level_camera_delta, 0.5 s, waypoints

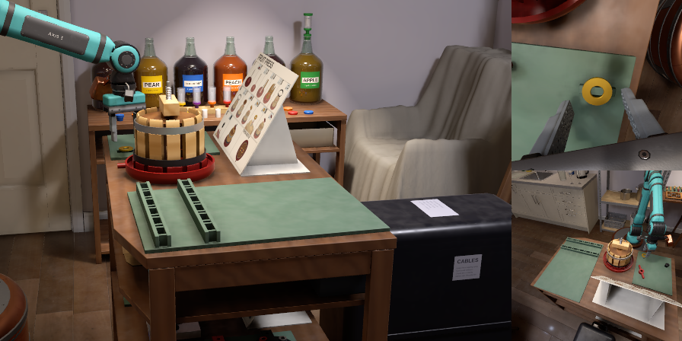R -364 537 2032, 0 100 0, -84 0 -54, 58. Camera 594, 0 30 95, 100 -1 0

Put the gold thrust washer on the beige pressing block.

R500526499500499499500
